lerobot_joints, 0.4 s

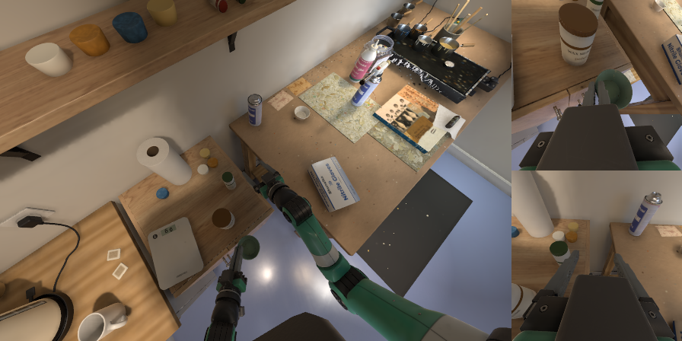R joints -10 1 110 0 -52 0, 468 -117 161, 84 15 -53, 17 -99 0, 68. L joints -33 -33 125 -1 -44 31, 236 51 78, 63 -39 -67, -18 -91 37, 5. Torso joints 404. Base. Camera 251 -24 755, 33 -15 -93, -43 -91 0
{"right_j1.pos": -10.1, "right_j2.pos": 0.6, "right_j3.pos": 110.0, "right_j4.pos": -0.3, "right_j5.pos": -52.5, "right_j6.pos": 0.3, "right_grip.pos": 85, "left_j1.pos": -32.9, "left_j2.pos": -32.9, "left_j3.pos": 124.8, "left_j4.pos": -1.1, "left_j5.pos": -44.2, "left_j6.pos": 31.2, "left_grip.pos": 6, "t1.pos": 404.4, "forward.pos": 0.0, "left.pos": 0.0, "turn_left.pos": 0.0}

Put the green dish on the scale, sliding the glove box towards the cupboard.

{"right_j1.pos": -10.0, "right_j2.pos": 0.6, "right_j3.pos": 110.1, "right_j4.pos": -0.2, "right_j5.pos": -52.5, "right_j6.pos": 0.2, "right_grip.pos": 85, "left_j1.pos": -33.1, "left_j2.pos": -33.0, "left_j3.pos": 124.8, "left_j4.pos": -1.2, "left_j5.pos": -44.2, "left_j6.pos": 31.4, "left_grip.pos": 0, "t1.pos": 404.4, "forward.pos": 30.3, "left.pos": 112.7, "turn_left.pos": 1.2}
